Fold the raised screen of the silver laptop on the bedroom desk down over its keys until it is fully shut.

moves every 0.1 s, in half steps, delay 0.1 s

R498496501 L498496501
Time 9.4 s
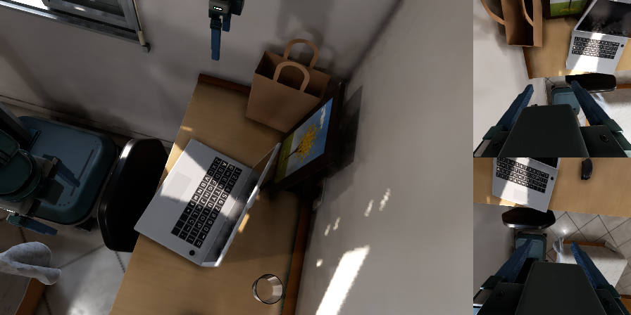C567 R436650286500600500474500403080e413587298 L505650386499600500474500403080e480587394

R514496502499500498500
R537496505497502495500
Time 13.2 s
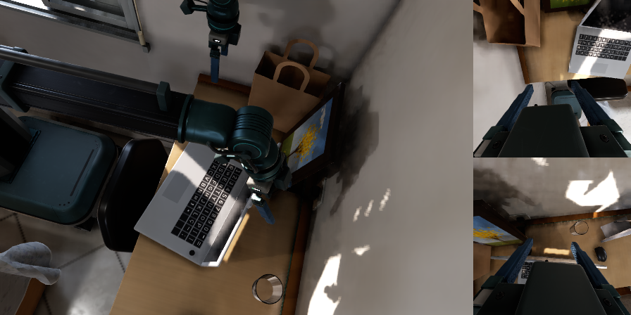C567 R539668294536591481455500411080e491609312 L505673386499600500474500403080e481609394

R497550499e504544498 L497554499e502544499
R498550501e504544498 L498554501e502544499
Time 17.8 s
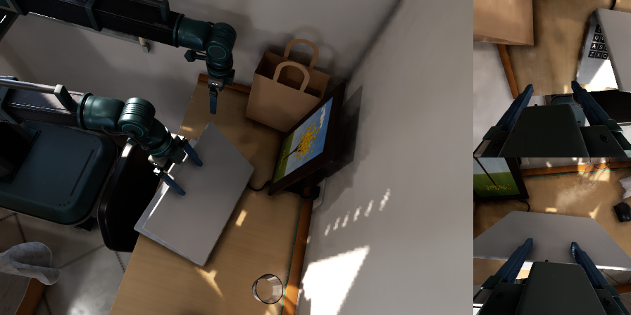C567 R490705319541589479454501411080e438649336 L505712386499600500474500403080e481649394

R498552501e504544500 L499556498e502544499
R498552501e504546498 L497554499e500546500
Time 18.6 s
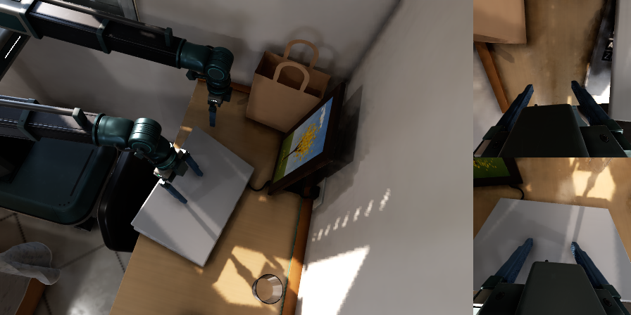C567 R490724320540589480454500411080e438669336 L505731386499600500474500403080e481669393

R498542501e498546501 L500546500e502546499
R498532501e495538503 L498534501e500538500
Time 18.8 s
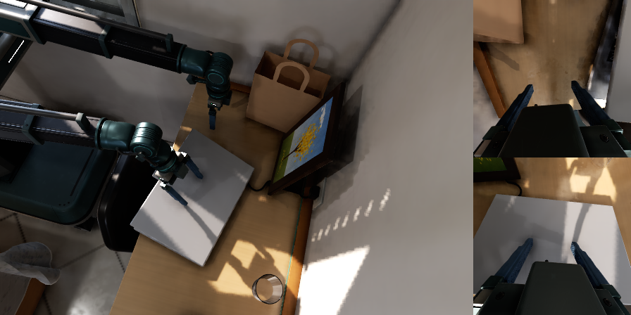C567 R490729319541589479454500411080e439674336 L505736386499600500474500403080e481674393

R498514501e499520503 L498516501e500520500
hold
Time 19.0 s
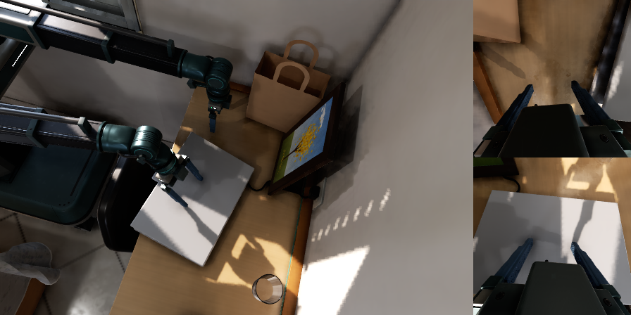C567 R490734319542588479454500411080e438679337 L505742386499600500474500403080e481679394

hold
hold
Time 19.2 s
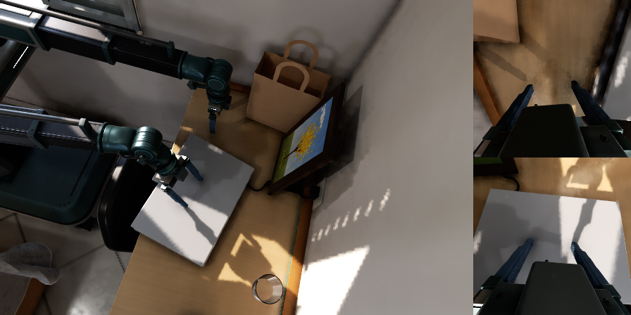C567 R490735319542588479454500411080e438679337 L505742386499600500474500403080e481679394

hold
R498498501
R495502503502500504500
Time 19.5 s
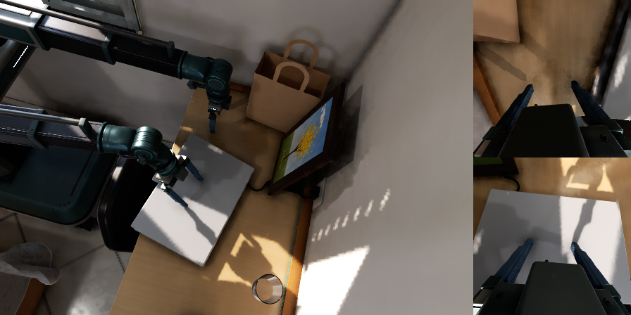C567 R490735319542588479454500411080e438679337 L505742386499600500474500403080e481679394

R491504504503500507500
R489506505504500509500
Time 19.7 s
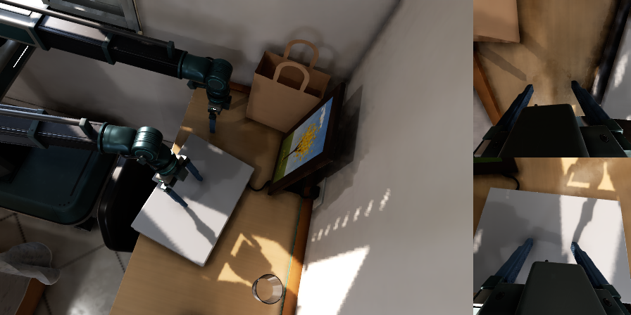C567 R489735320540589480454500411080e438679337 L505742386499600500474500403080e481679394

R489506505504500509500
R487506506504500509500
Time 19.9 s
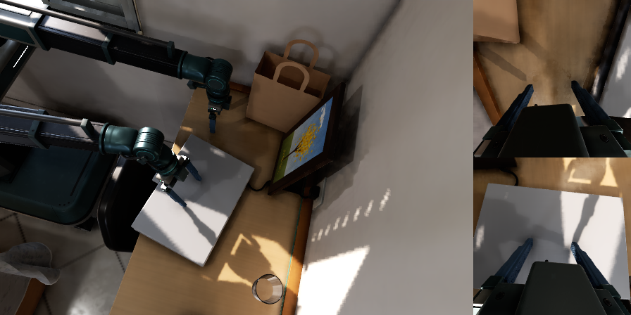C567 R489736320538590481454500411080e439679336 L505742386499600500474500403080e481679394

R489504505503500507500
R490504502503500507500
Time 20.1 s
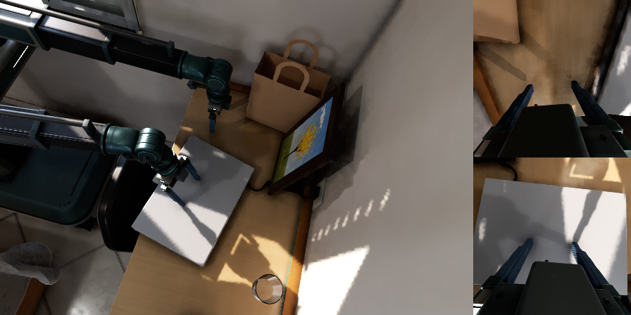C567 R487737321534592482454500411080e440679336 L505742386499600500474500403080e481679394

R502494499499500498500
hold
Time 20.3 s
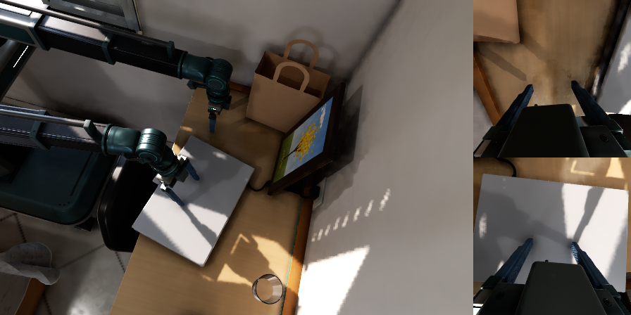C567 R487738321533593483455500411080e440679336 L505742386499600500474500403080e481679394

hold
hold
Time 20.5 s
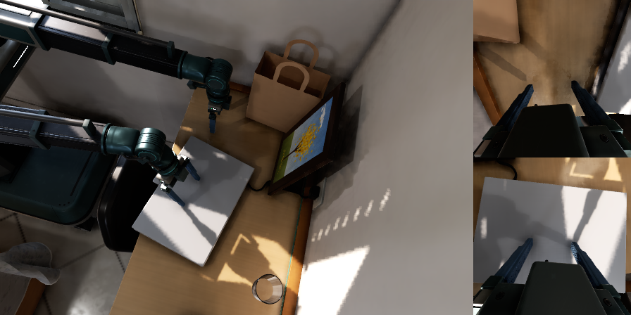C567 R487737321535592482454500411080e440679336 L505742386499600500474500403080e481679394

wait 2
R498492501 L498492501
R498482501e500488500 L498482501e502488499
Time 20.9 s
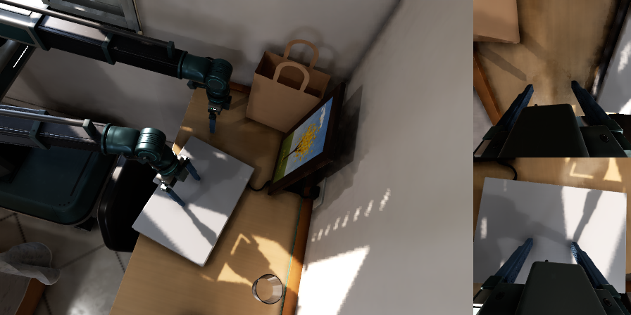C567 R487737321535592482454500411080e440679336 L505742386499600500474500403080e481679394

R497468499e500472500 L498468501e502472499
R497454499e498462501 L498454501e502462499
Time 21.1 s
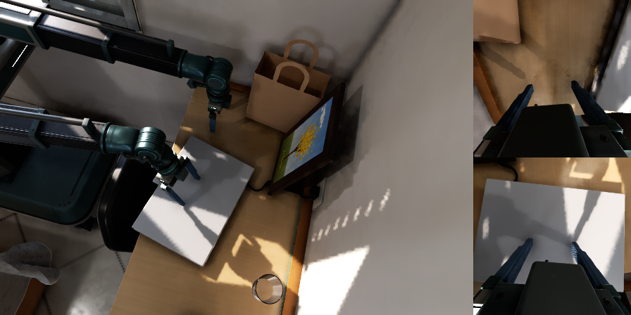C567 R487735321535592482454500411080e440678336 L505740386499600500474500403080e481678394

R498442501e495454503 L498442501e502454499
R498436501e493454503 L497436499e502454499
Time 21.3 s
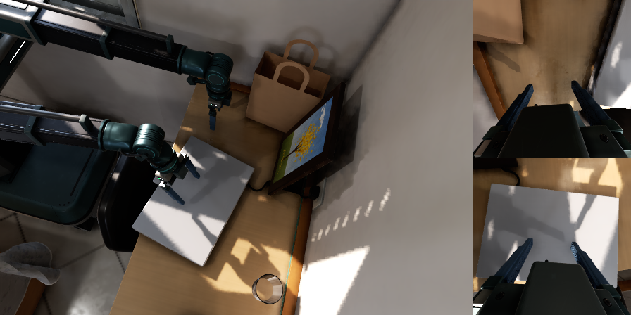C567 R487732321535592482454500411080e440674336 L505737386499600500474500403080e481674394

R498438501e495454503 L499438498e502454499
R500440500e498456501 L499438498e502456499
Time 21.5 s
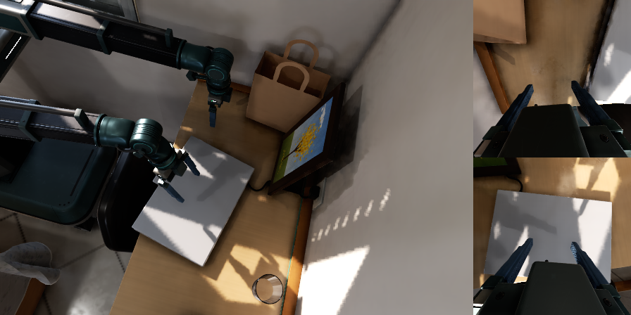C567 R487725321536591481454500411080e439669336 L505731386499600500474500403080e481669394

R500440500e500456500 L498438501e502456499
R498442501e500456500 L498438501e500456500
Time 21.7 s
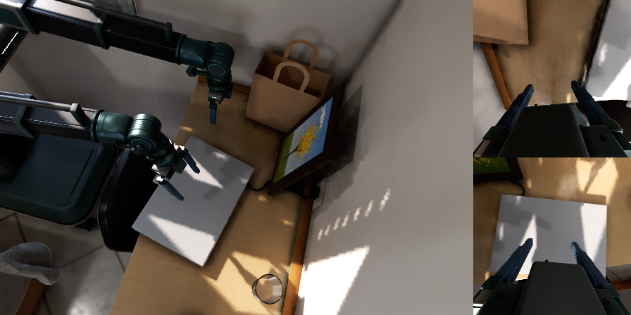C567 R488720321536591481454500411080e439664336 L505726386499600500474500403080e481664393

R497442499e500456500 L498438501e502456499
R497450499e505456497 L498446501e502456499
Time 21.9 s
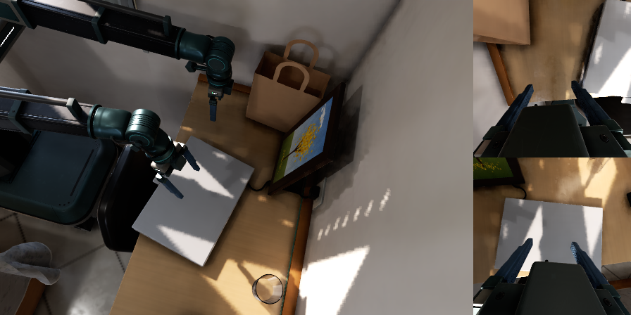C567 R487715321536591481454500411080e439659336 L505721386499600500474500403080e481659394

R498462501e507464497 L498460501e502464499
R498480501 L498478501
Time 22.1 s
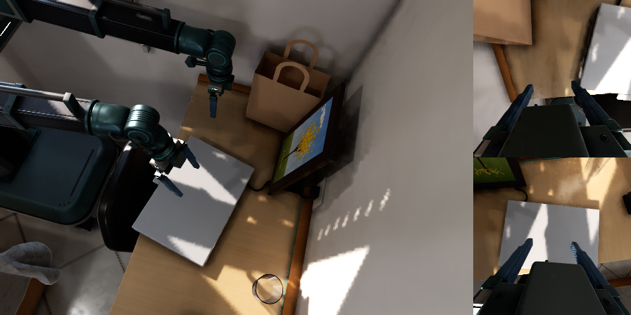C567 R487712321535592482454500411080e439654336 L505717386499600500474500403080e481654394

L500494500
hold
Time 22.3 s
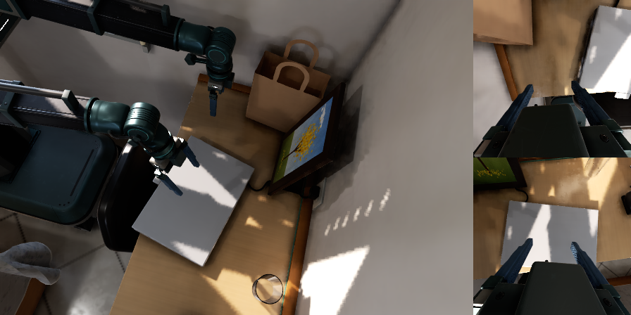C567 R487709321535592482454500411080e440651336 L505714386499600500474500403080e481651394

hold
hold
R473492513497500495500
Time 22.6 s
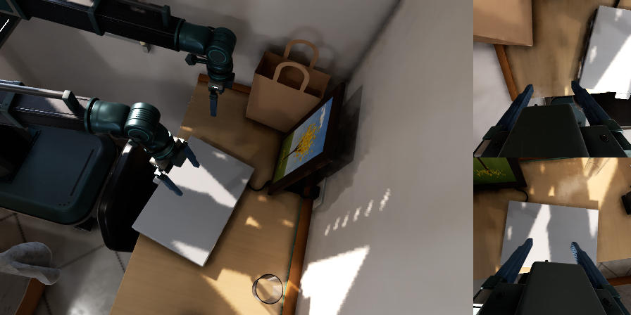C567 R487710321535592482454500411080e440652336 L505715386499600500474500403080e481652394

R450488525496500491500
R435484532495500489500
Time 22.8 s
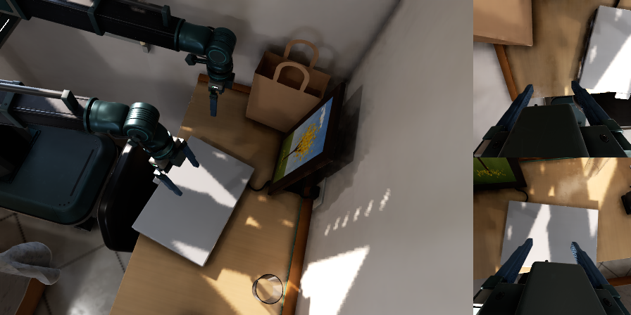C567 R486709322536592482454500411080e438652337 L505715386499600500474500403080e481652394

R441484529495500489500
R462490518497500493500
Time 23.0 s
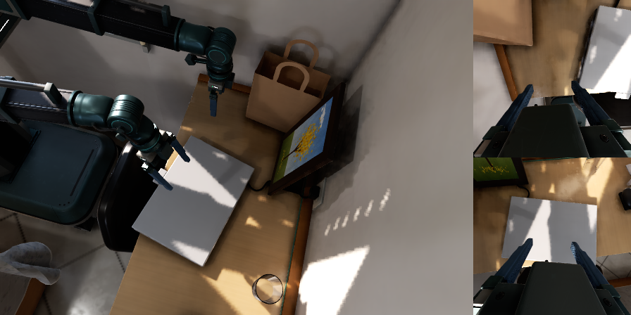C567 R481708324538590480454500411080e429652341 L505715386499600500474500403080e481652394

hold
hold
